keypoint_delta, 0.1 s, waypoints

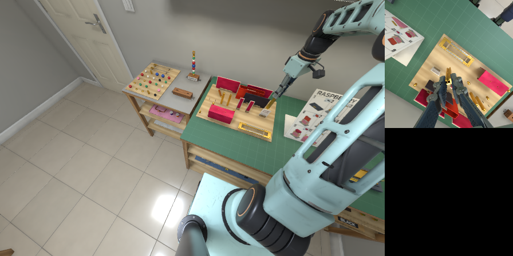R 424 450 471, 0 100 0, -88 0 -47, 13. Base. Camera 720, 0 85 52, 100 0 0

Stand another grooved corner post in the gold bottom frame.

R594494435492499488511499510 B500500500
